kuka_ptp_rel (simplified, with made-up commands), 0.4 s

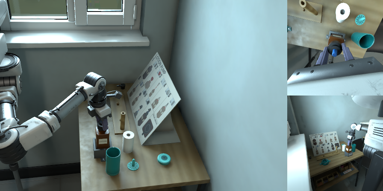R joints 80 89 -76 128 96 -94 -162, 622 -90 166, 12 8 -99, 50 -87 0, 42. Torso joints 603. Base. Camera 630 -1057 1034, 13 80 -59, 99 -10 8

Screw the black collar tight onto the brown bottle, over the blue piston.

PTP_REL {A1 -2.29, A2 5.22, A3 -2.31, A4 1.33, A5 -2.01, A6 -0.37, A7 52.53}
GRIP(36.0)
